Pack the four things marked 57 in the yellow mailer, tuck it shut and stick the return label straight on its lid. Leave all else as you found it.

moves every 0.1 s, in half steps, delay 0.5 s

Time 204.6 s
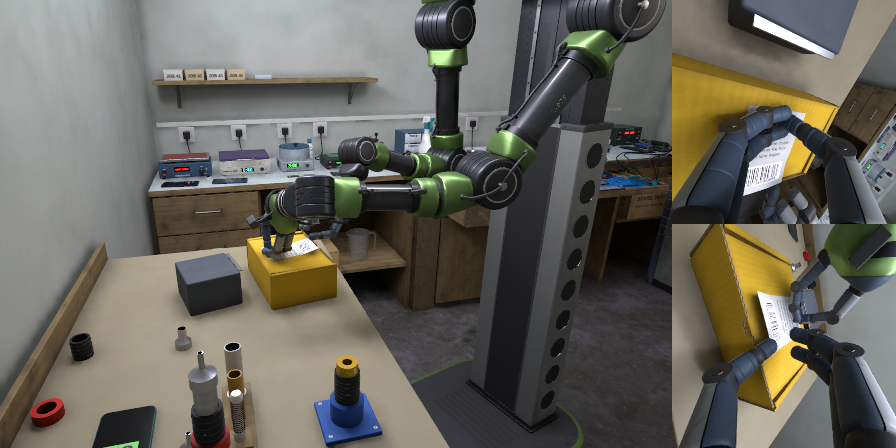C520 R486597498433545440449414493013t500484645i512515646m488514646e583575580 L465602480467586538445450567000t500507644i512499644m488499644e577558466

R558454525496500509500 L535518514t500495498i500504499m500503499
R555454524496500509500 L519524507t500490495i500508496m500507497
R549458521496500509500 L507520503t500492497i500507497m500506498
R541466519497500507500 Lt500500501i500500501m500501500
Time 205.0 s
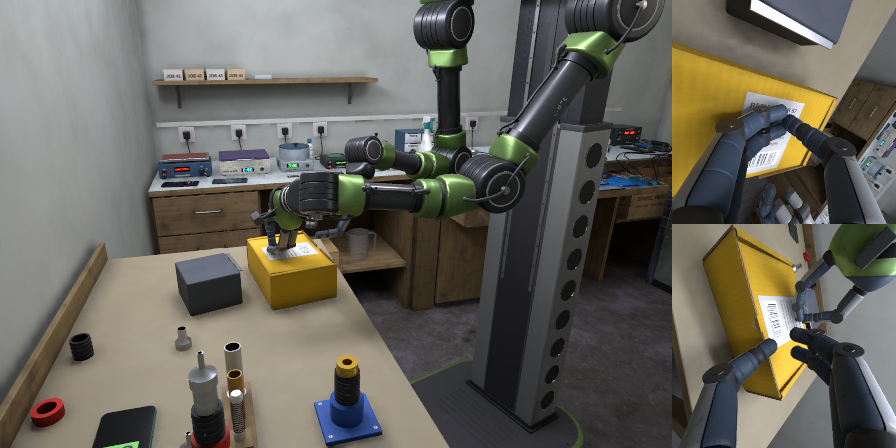C520 R493595501432544441449414494013t500484645i512515646m488514646e590573586 L469599483468586539445450567000t500506644i512495646m488496645e582562468

R526476512 Lt500501501i500498502m500499501
L501508502499500498500m500498501
Li500497501
hold
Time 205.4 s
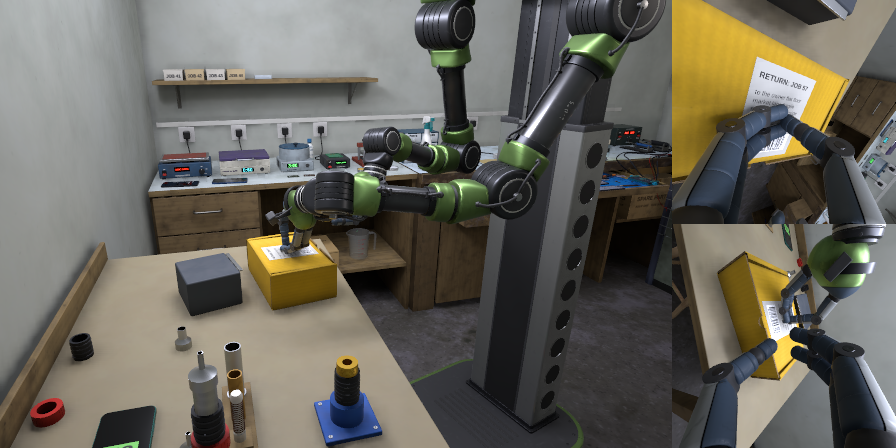C520 R502588505430539440454411496013t500484645i512515646m488514646e597569594 L474602485468586539446449567000t500504643i512498644m488497645e586564469

hold
L502506503
L504498502
L508488505
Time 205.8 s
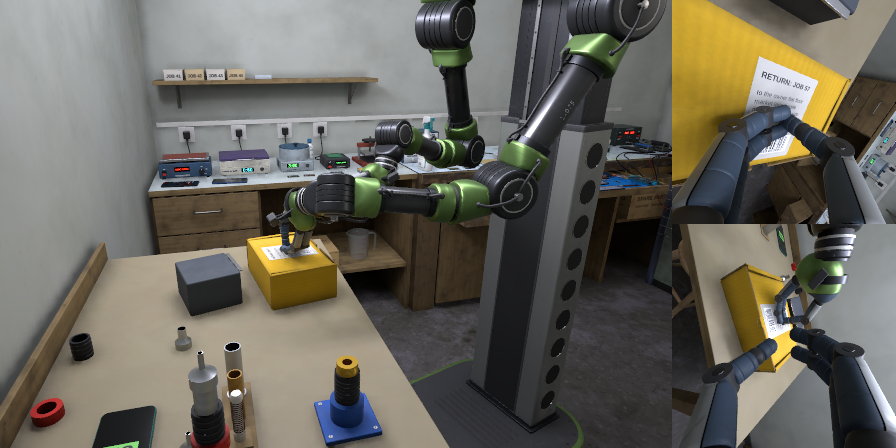C520 R507584507429537440456410497013t500484645i512515646m488514646e599568597 L474602485468586539446450567000t500506645i512498645m488498645e586564469

L521482511
L537482517
L548492520
L549504521
L536518515i500501500m500501500
L520524509
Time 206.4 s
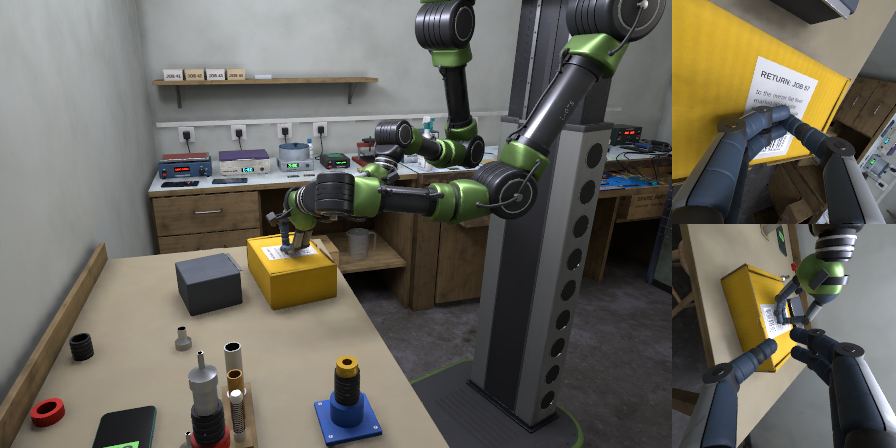C520 R506584507429537440456410497013t500484645i512515646m488514646e599568597 L475601485469587539445450567000t500506644i512496645m488496646e587565469

L506520501
L503512501
hold
Lt500498499
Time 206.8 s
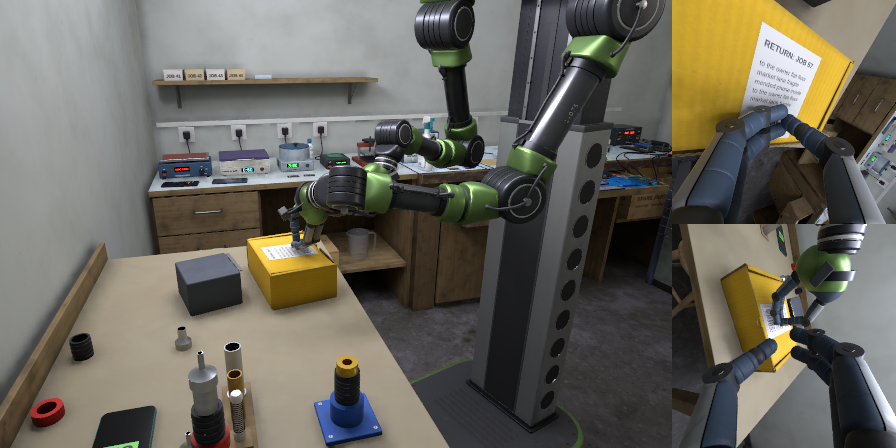C520 R507584507429537440456410497013t500484645i512515646m488514646e599568597 L483601489469587539446450567000t500505644i512495646m488496646e594568471

hold
hold
hold
hold
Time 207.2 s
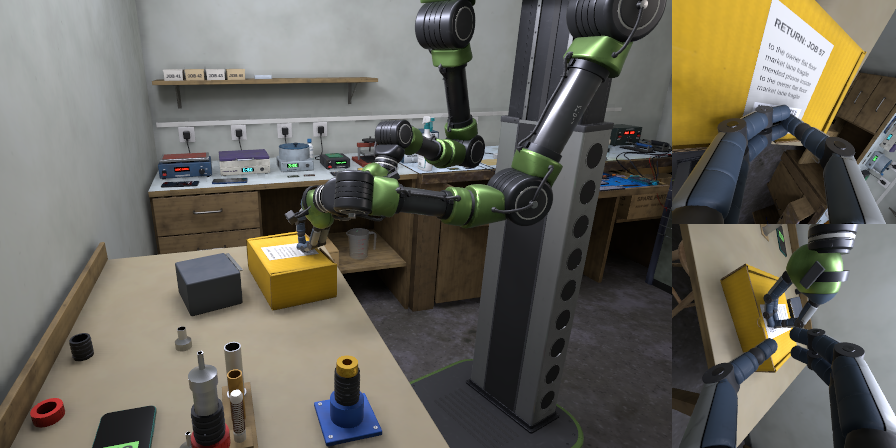C520 R507584507429537440456410497013t500484645i512515646m488514646e599568597 L483602489468586539446450567000t500506645i512498644m488498645e595568471

R501500502
hold
R502500503
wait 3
R494494513t500496500i500505500m500505500 L501490502t500499499i500497501
R489490528t500487500i500513500m500513500 L503470501t500505500i500491502m500492501
R483486544m500513500 L505442490t500517502i500481503m500482502
R481482552 L513422475t500524502i500477502m500479501
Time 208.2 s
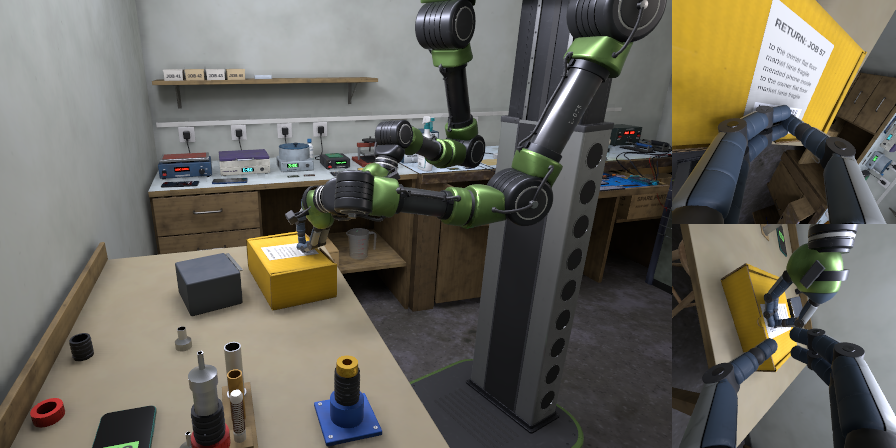C520 R507584507429537440456410497013t500484645i512515646m488514646e600568597 L483602489468587539446450567000t500506644i512498644m488498645e595569471

R480482555 L525420449i500481500m500481500
R479480553 L535426431t500510499
R479484546i500501500 L538434417t500503499
R482486539 L539440419i500499500
R488492526 L531450433
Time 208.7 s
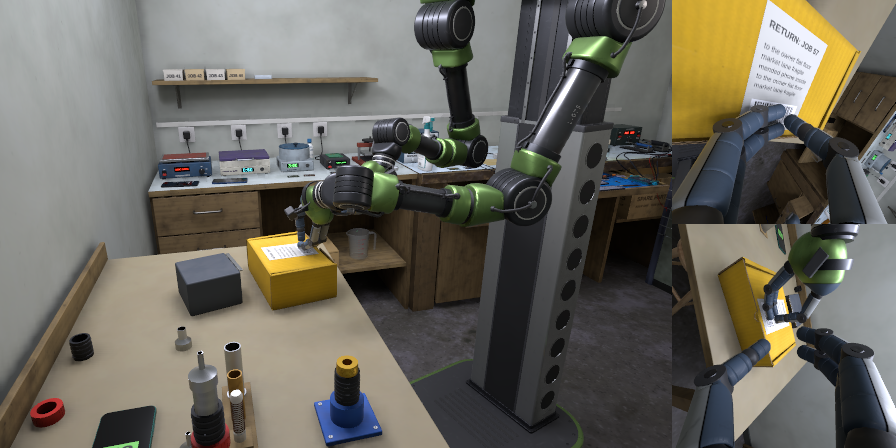C520 R504583512430537440456410497036t500473646i512526646m488526646e604567595 L483597488469587539446450567013t500516646i512486647m488487647e595568471

L524462452t500499500
R500498504 L515478474
hold
hold
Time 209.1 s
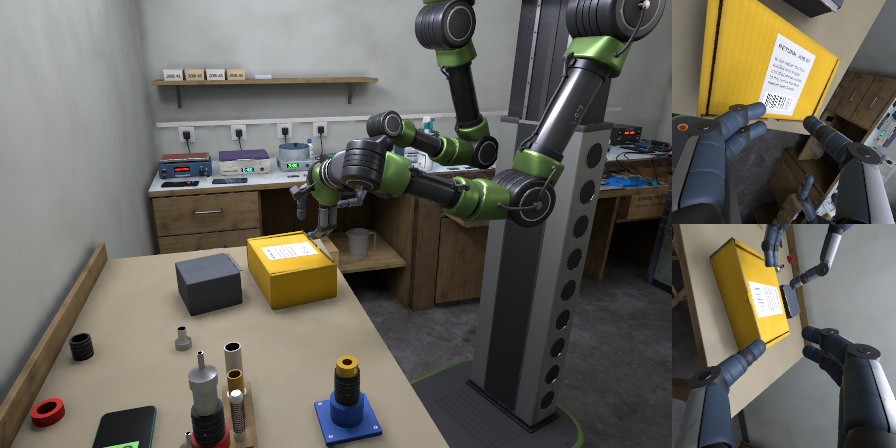C520 R500580522430537439456410497040t500471645i512528646m488528646e608567588 L489583475468587539446450567041t500530645i512472647m488472646e595568467

hold
hold
hold
hold
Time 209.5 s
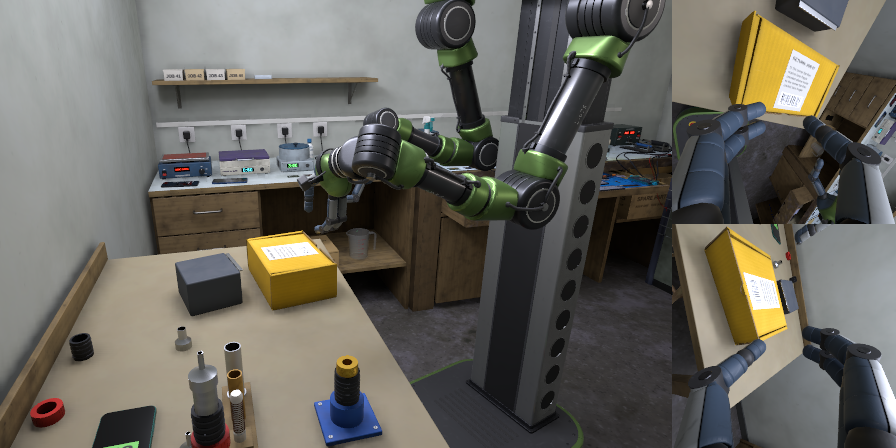C520 R499579523430537440456410497040t500471645i512528646m488528646e608567586 L492578469468587539446450567041t500530645i512472647m488472646e595568465

hold
L500498500
hold
hold
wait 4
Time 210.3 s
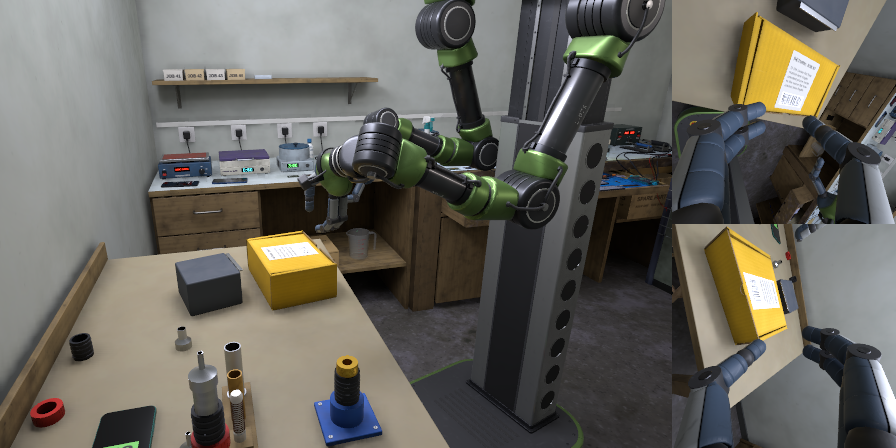C520 R499579523429537440456410497040t500471645i512528646m488528646e608567586 L492578469469587539446450567041t500529645i512472647m488472646e595568464

hold
hold
hold
hold
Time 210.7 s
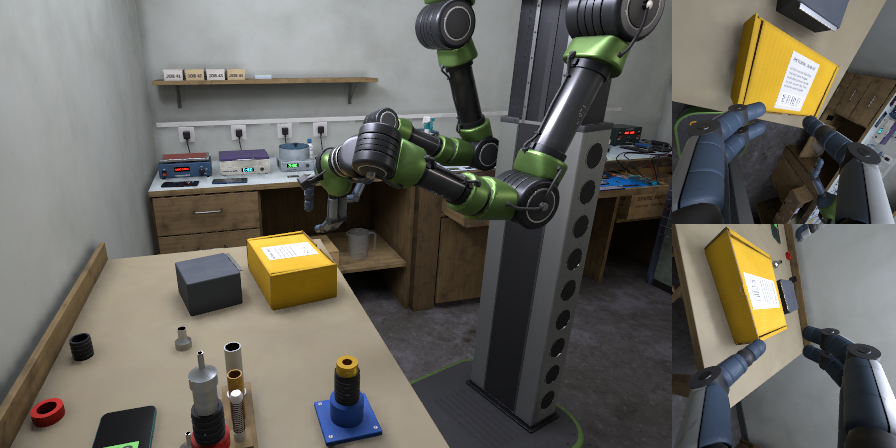C520 R499579523429537440456410497040t500471645i512528646m488528646e608567586 L492578469469587539446450567041t500529645i512472647m488472646e595568464

hold
hold
hold
hold
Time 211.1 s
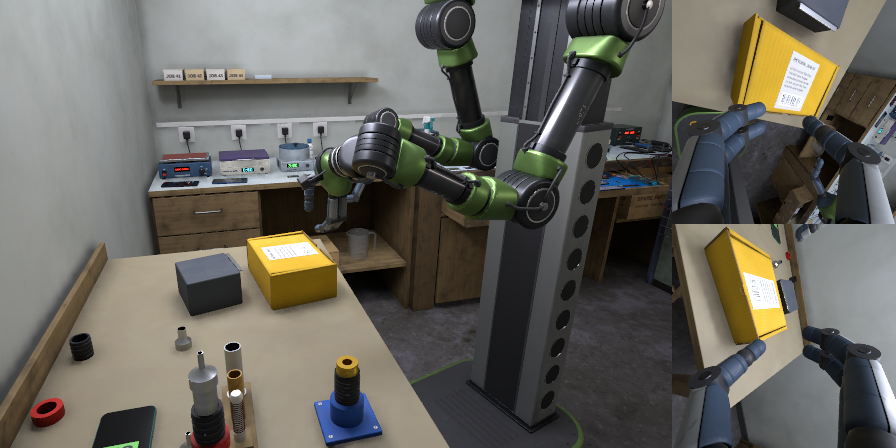C520 R499579523429537440456410497040t500471645i512528646m488528646e608567586 L492578469469587539446450567041t500529645i512472647m488472646e595568464

done
